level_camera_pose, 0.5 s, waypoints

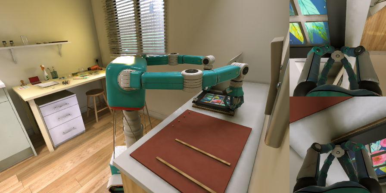R 471 415 755, 0 100 1, 29 -1 96, 23, tips 0 -17 123, 18 0 123, 0 19 123, -18 0 122. L 435 415 1053, 0 100 0, -100 0 -9, 23, tips 0 18 122, 18 0 122, 0 -18 123, -18 0 122. Base. Camera 472, -3 38 92, 100 8 0
R618604439500600501529499596023t500500500i500500500m500500500r500500500 L609604513500600500400500491023t500500500i500500500m500500500r500500500 B500500500

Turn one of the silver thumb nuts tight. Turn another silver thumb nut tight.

R618604438500600500560500580008t500511495i484501492m499482491r515501493 L609604513500600500408500540008t500490495i485500493m500516492r515500492
